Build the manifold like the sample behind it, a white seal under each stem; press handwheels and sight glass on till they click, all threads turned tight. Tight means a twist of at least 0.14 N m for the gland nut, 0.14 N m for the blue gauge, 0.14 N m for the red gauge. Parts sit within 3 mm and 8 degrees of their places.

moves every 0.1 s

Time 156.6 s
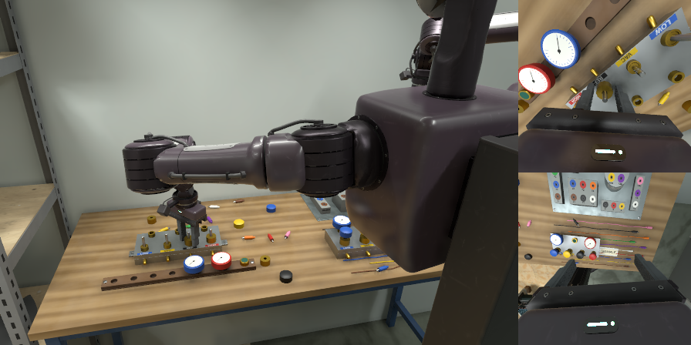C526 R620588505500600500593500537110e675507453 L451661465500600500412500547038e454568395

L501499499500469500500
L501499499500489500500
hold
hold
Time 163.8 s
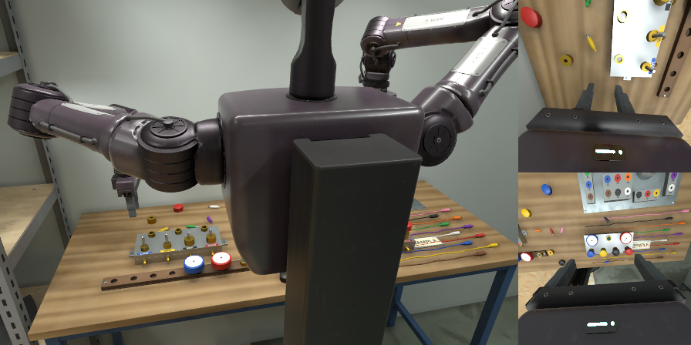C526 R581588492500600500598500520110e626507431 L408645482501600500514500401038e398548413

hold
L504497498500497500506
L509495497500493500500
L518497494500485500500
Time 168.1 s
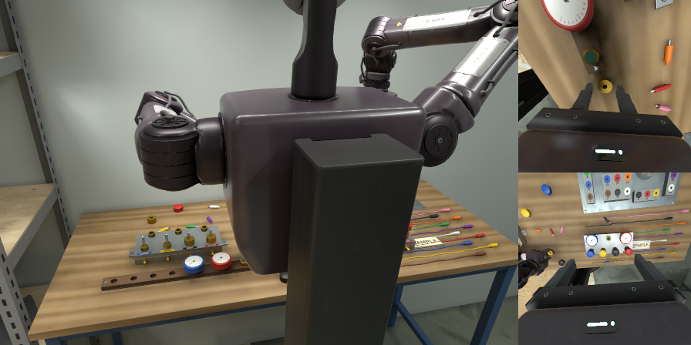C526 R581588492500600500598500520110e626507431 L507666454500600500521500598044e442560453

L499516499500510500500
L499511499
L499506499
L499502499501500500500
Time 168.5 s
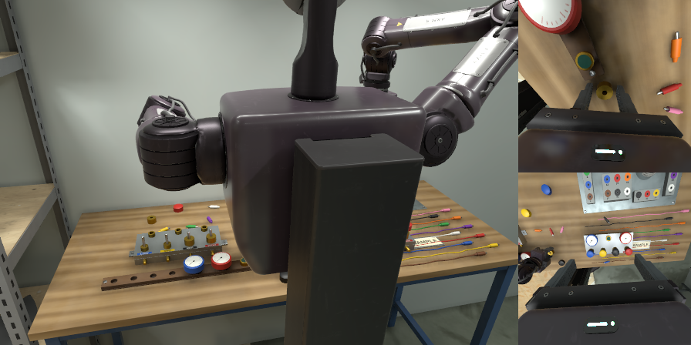C526 R581588492500600500598500520110e626507431 L507670454500600500527500596044e444563454

hold
L500499499500500500479
hold
L499499499
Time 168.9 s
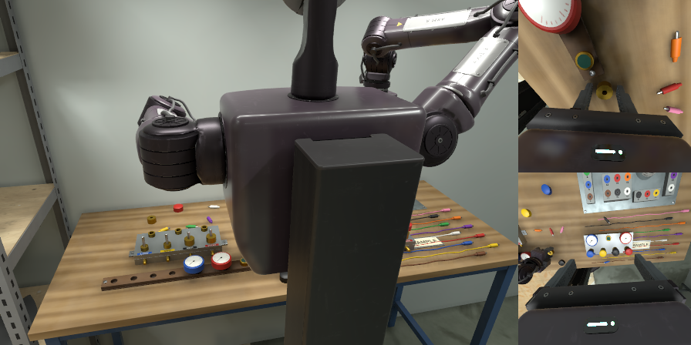C526 R581588492500600500598500520110e626507431 L507670454500600500527500596043e444563454

hold
hold
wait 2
L500499499500500500494
hold
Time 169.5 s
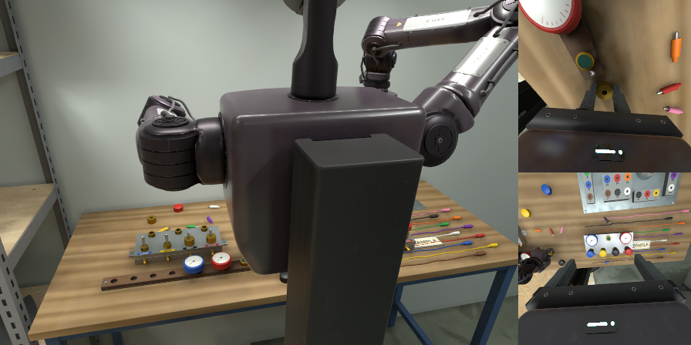C526 R581588492500600500598500520110e626507431 L507670454500600500527500596028e444563454

hold
hold
L499493499
L499485499
L499473499e496481500
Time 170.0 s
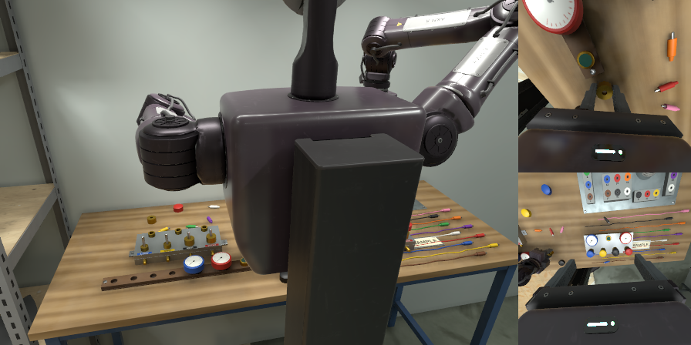C526 R581588492500600500598500520110e626507431 L507667454500600500527500596028e443561454

L499463499500499500500
L495457500500496500500
L488458500500492500500
L473467502500482500500
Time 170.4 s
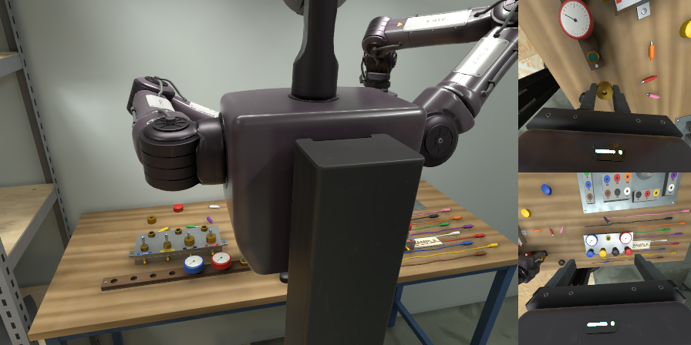C526 R582588492500600500598500520110e626507431 L505650454500600500521500598028e438551451

L459479505500472500500e461488479
L450488507500465500500e456493473
L445492507500462500500e458490468
L444493507500460500500e460488464
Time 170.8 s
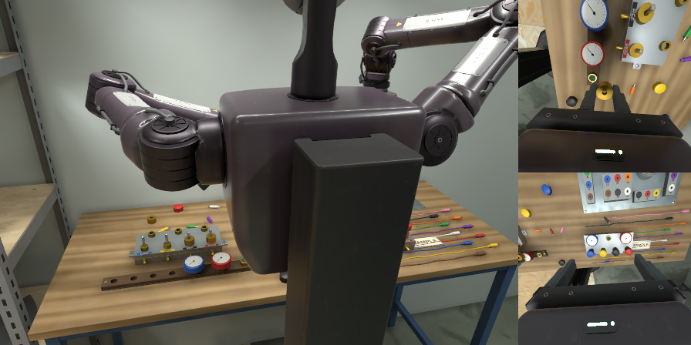C526 R581588492500600500598500520110e626507431 L484643457500600500471500596028e419546439

L445493508500460500500e463494462
L445493507500460500500e467500461
L445493507500461500500
L446493507500462500500
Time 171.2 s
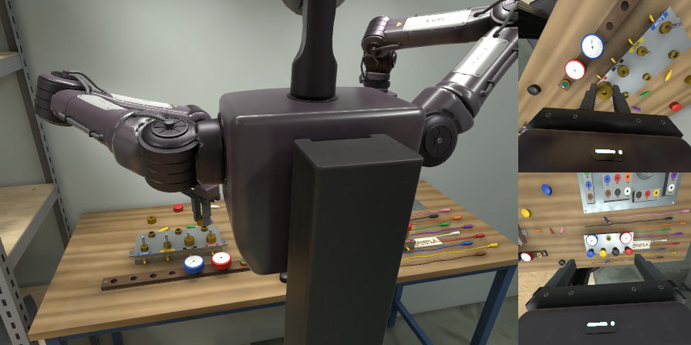C526 R581588492500600500598500520110e626507431 L460640461501600500421500561028e403545421

L449494507500464501500
L456495506500469501500
L464497505500474501500
L475506503500481500500
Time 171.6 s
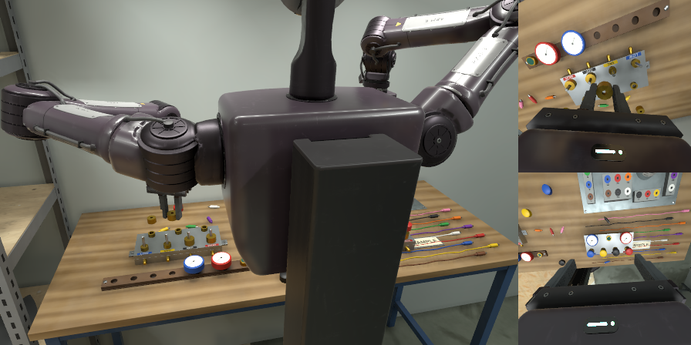C526 R581588492500600500598500520110e626507431 L440638464500600500401500516028e397547409

L485515501500489500500e499503498
L494515500
L499510500501499501500
L501505499
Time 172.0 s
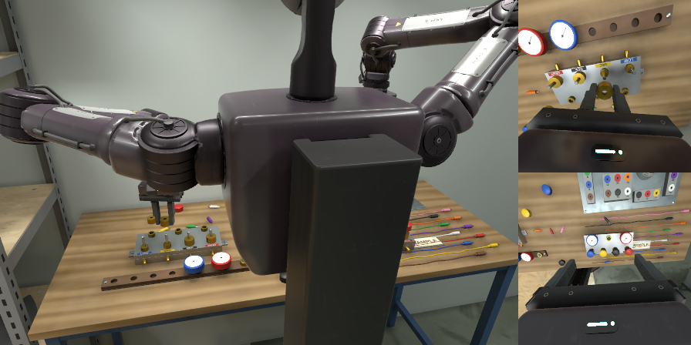C526 R581588492500600500598500520110e626507431 L435644465500600500400500506028e396549408

L501501499500500500500
hold
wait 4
L501499499
hold
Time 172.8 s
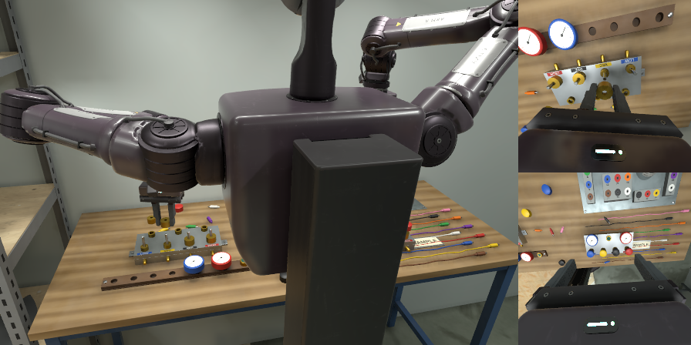C526 R581588492500600500598500520110e626507431 L436645465500600500400500506028e396549408

hold
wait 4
L500505495
L500510493
L500514493
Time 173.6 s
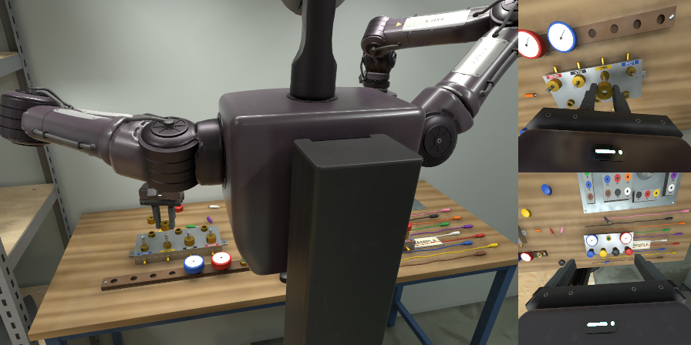C526 R581588492500600500598500520110e626507431 L436647463500600500400500506028e396550408

L500515495
L500514497
L500510499
hold
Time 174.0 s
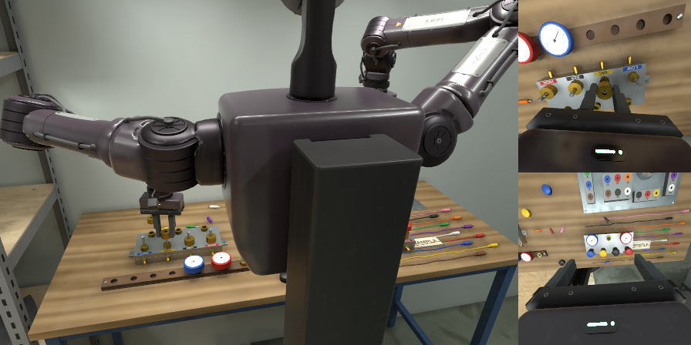C526 R581588492500600500598500520110e626507431 L436653462500600500400500506028e396552408

L501500499
hold
hold
L500505499
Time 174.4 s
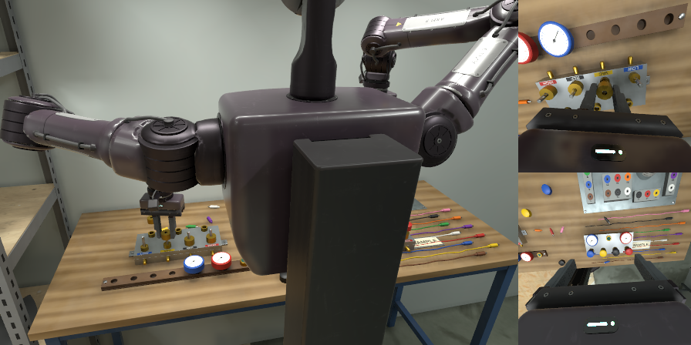C526 R581588492500600500598500520110e626507431 L436654462500600500400500506028e396553409

L500511498
L500512498
L500509499
L500507499
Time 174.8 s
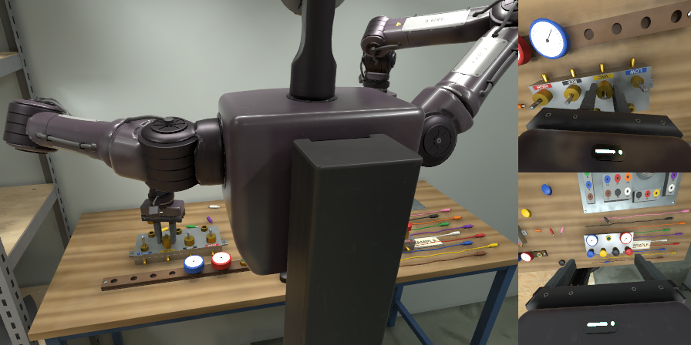C526 R581588492500600500598500520110e626507431 L436659462500600500400500506028e396554410

L500505499
L500502499
hold
hold
L500500499500525500500e501496503
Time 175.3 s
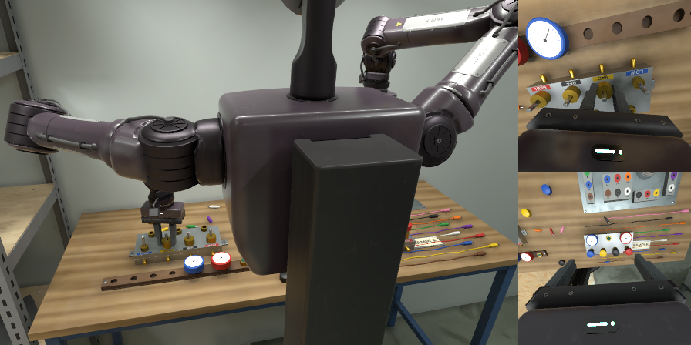C526 R581588492500600500598500520110e626507431 L436660462500600500400500506028e396555410

L500500499500549500500e501498503
L500500499500557500500
L500500499500558500500
L500500499500558500500e501503502
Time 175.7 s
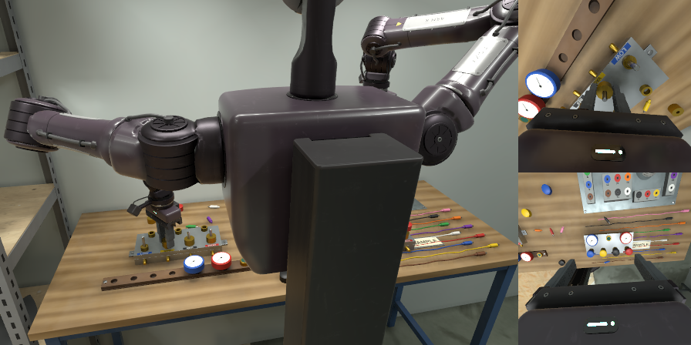C526 R581588492500600500598500520110e626507431 L435660462500600500435500576028e397554411

L500500499500558500500
L500500499500558500500
L501500499500558500500
L501500499500558500500e501501503
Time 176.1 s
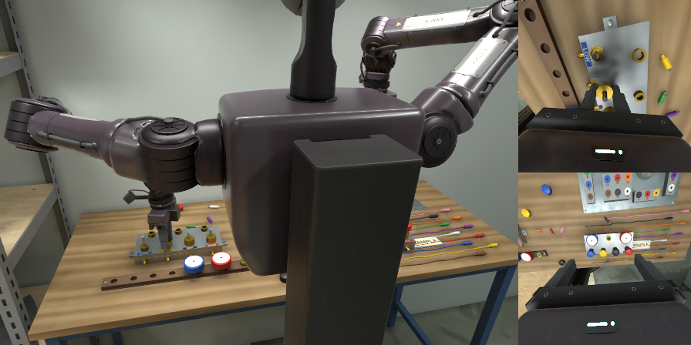C526 R581588492500600500598500520110e626507431 L435660462500600500518500598028e397554411

L501500499500558500500
L501500499500558500500
L501500499500558500500e500503501
L501500499500558500500
